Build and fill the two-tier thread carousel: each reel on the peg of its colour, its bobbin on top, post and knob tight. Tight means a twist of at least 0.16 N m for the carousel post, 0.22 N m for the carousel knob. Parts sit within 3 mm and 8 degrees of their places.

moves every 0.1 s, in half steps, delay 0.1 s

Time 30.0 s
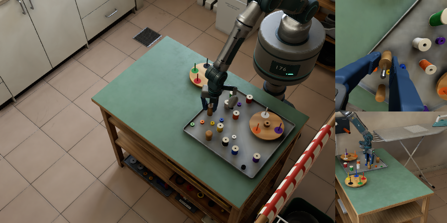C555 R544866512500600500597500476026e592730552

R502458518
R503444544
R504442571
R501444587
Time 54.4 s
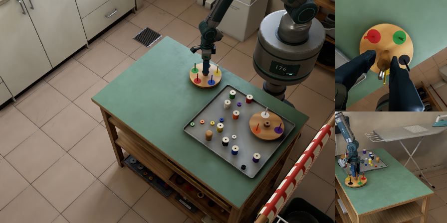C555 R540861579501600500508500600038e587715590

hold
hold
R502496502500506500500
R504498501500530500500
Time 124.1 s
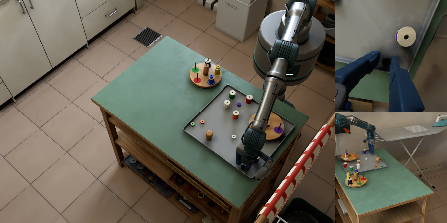C555 R575876434501600500571500430029e612774514

R501502504498500502497
R501502504500500500500
hold
R501502504500500500488
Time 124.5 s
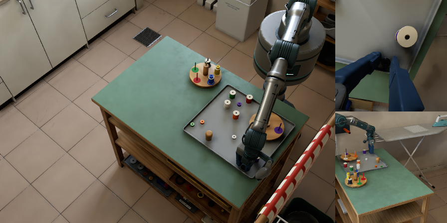C555 R575876434500600500572500430026e612774514

hold
hold
hold
R501502504500500500493
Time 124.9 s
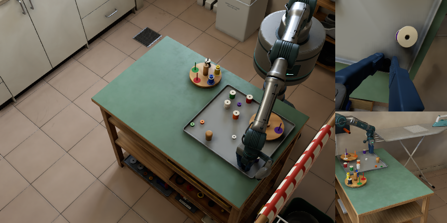C555 R575876434500600499572500430019e612774514

R501502504500500500504
hold
hold
hold
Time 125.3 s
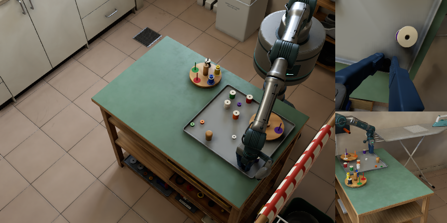C555 R575876434500600499572500430019e612774514

hold
R501482504
R500460508
R497432525
R495420548
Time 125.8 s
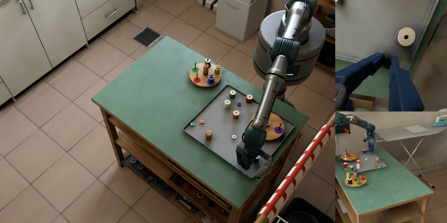C555 R575871435500600499572500430019e612771515

R490424571
R486442591
R482460604
R483470608
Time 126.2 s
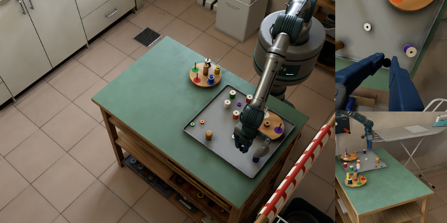C555 R572858451500600498572499430019e612748523

R483478608
R481482608
R481484610
R481482610
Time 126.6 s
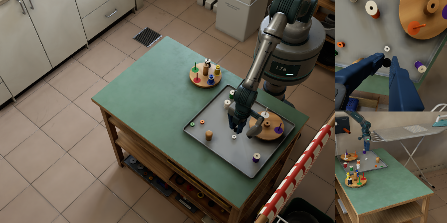C555 R568854474500600499572499430019e609731535

R483482608
R483482608
R483484608
R481484610
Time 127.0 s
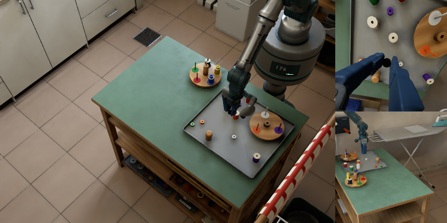C555 R563850497500600499572499430019e608720548

R481484610
R483482608
R483482608
R483482608
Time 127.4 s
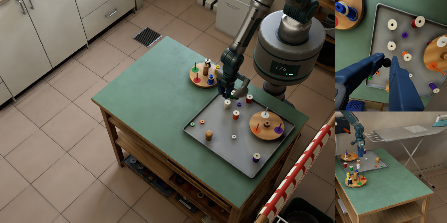C555 R559847520500600499572499430019e606712561

R483484608
R481484608
R481484608
R481482610
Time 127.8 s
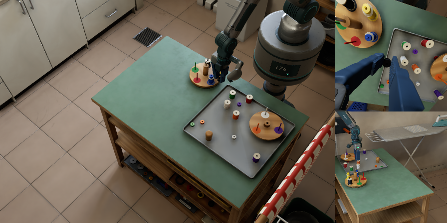C555 R555844543500600499572499430019e606706574

R483484609
R483486608
R481490608
R481498608
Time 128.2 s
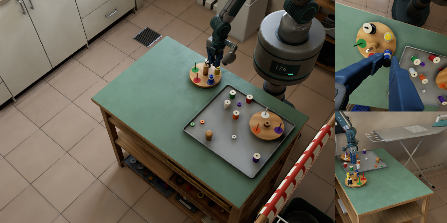C555 R551842567500600499572499430019e606703586

R482514604
R482530593
R489544567
R494548540
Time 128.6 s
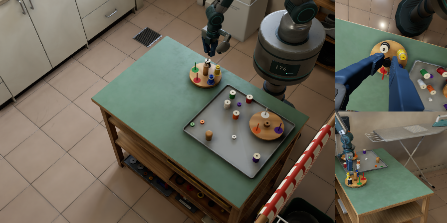C555 R547846587500600499572499430019e602703596

R497540517
R501524506
R502512502
hold
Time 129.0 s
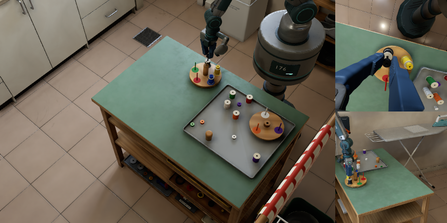C555 R546854591500600500572500430019e595708597

hold
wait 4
R502502502
R503506504
R501512504
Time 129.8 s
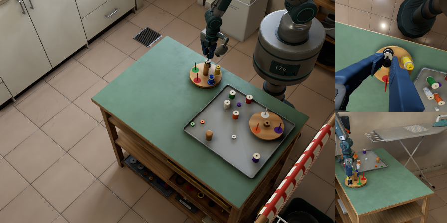C555 R546855591500600500572500430019e594708597

R502514502
R502516500
R502516502
R502518502
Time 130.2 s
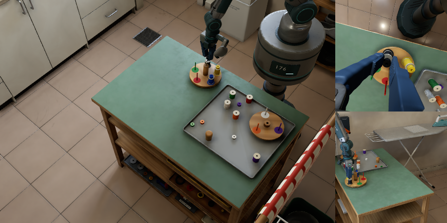C555 R546858591500600500572500430019e592710597

R502514502
R502508502
R502504502
R502502502
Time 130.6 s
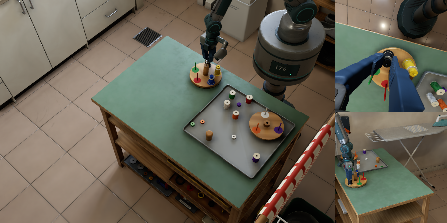C555 R546861591500600500572500430019e589712596

hold
hold
R502500500500500500510
R502500502500500500508
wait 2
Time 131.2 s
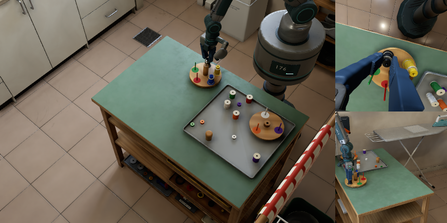C555 R546862591500600500572500430026e589713596

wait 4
R502498500
R502494500
R504476499
R506454499500500500503
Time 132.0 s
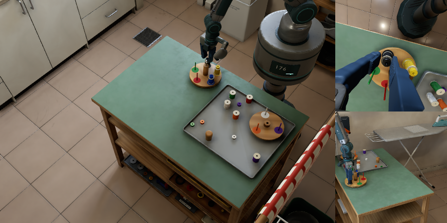C555 R546861591500600500572500430027e589712596

R510430488500502500500
R517420472500504500505
R530430445
R540452425500504498503
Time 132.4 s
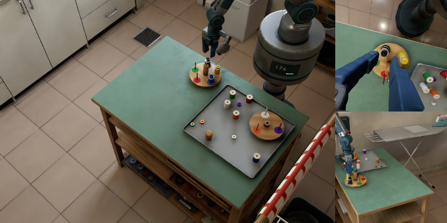C555 R549847586499600500570501429032e599705596

R547478409500504498500
R550498404500504500500
R552512402
R552520404498502498504
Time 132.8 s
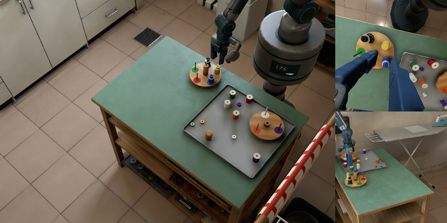C555 R558843567499600501568501427035e608701588

R552526406498504498500
R550530406
R547536411498502500500
R543546420498504498503
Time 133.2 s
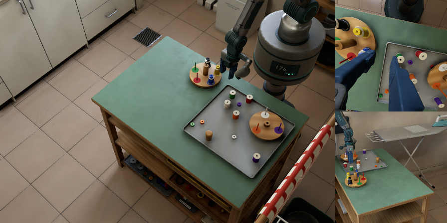C555 R569849546500600501567501426039e610703576

R533552440
R521552463
R511540483
R505526495
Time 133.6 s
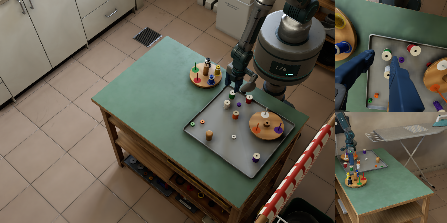C555 R574860535500600501566500425042e607710564

R504512499
R502504502498502502500
hold
R502498502500500500500
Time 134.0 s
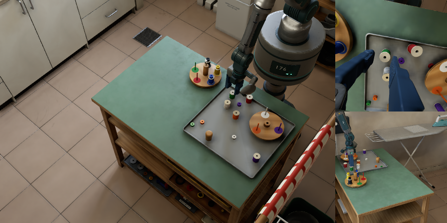C555 R575863535500600500565500424042e605713561

hold
hold
R502516502500500500497
R502532502500500500495
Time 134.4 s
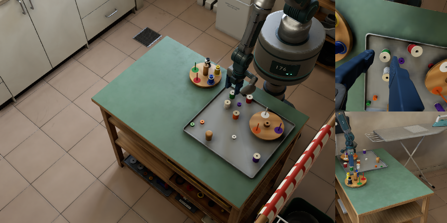C555 R575863534500600500565500424042e605713561

R502532502
R502522502
R502512502
R501508504
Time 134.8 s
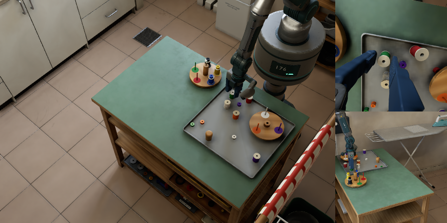C555 R575870535500600500565500424037e601717558

hold
hold
hold
R502498500498500500486
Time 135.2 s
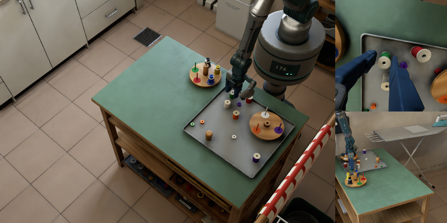C555 R574871535500600500565500424037e600718558

hold
hold
hold
hold
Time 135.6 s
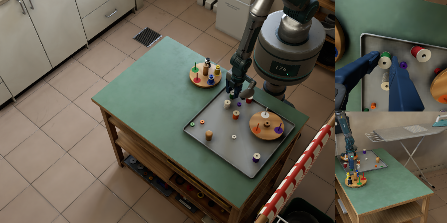C555 R574871535500600499565499424029e600718558

hold
R502496502500500500490
hold
hold
hold
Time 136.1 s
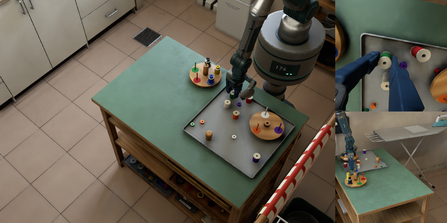C555 R574871535500600499565499424029e600718558

R500478502500502502500
R497456505500504502500
R489432515500508500500
R479418527500510498500
